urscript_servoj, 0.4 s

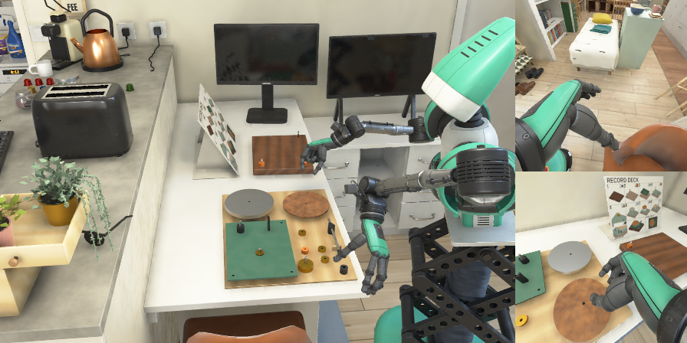R joints 24 55 -20 128 32 -69 84, 525 -203 149, 27 46 -85, 88 -48 1, 23, tips 15 20 124, 16 73 125, 6 44 74, -10 40 66, -22 39 60. L joints 0 126 1 144 -102 96 24, 347 412 215, 50 36 -79, 65 -76 7, 96, tips 15 12 123, 21 -106 124, 4 -106 125, -13 -107 122, -28 -104 102. Torso joints 205. Base. Camera 359 1374 1034, 19 -85 -49, -98 -21 -2
servoj([0.4191, 0.9628, -0.3491, 2.2352, 0.5519, -1.2087, 1.4746]) # right
rq_move(194) # right
set_thumb([0.015, 0.020, 0.124]) # right
set_index([0.016, 0.073, 0.125]) # right
set_middle([0.006, 0.044, 0.074]) # right
set_ring([-0.010, 0.040, 0.066]) # right
set_little([-0.022, 0.039, 0.060]) # right
servoj([0.0037, 2.1949, 0.0153, 2.5080, -1.7889, 1.6801, 0.4227]) # left
rq_move(0) # left
set_thumb([0.015, 0.012, 0.123]) # left
set_index([0.021, -0.106, 0.124]) # left
set_middle([0.004, -0.106, 0.125]) # left
set_ring([-0.013, -0.107, 0.122]) # left
set_little([-0.028, -0.104, 0.102]) # left
set_torso([0.205])
set_base([0.000, 0.000, 0.0000])

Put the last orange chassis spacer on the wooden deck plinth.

servoj([0.5487, 0.6841, -0.6068, 2.2853, 0.2284, -1.4605, 1.6480]) # right
set_middle([0.006, 0.044, 0.075]) # right
set_ring([-0.010, 0.040, 0.067]) # right
set_little([-0.021, 0.039, 0.060]) # right
servoj([0.0078, 2.1944, 0.0137, 2.5089, -1.7882, 1.6801, 0.4211]) # left
set_base([0.000, 0.000, -0.0001])
